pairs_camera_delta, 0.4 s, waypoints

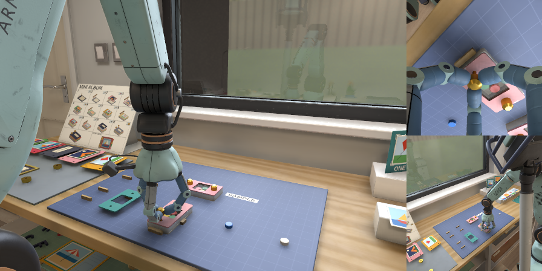R -88 165 555, 0 97 25, 18 -25 95, 12, tips 0 -14 132, 13 6 132, -12 7 132. Base. Camera 338, 0 -97 -26

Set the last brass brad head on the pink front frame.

position x=-1 y=+11 z=+2 rotation rx=+0.5 ry=-0.1 rz=+0.2 grip=-12 thumb thumb_x=+0 thumb_y=+2 thumb_z=-1 index index_x=-3 index_y=-1 index_z=-2 middle middle_x=+3 middle_y=-2 middle_z=-2
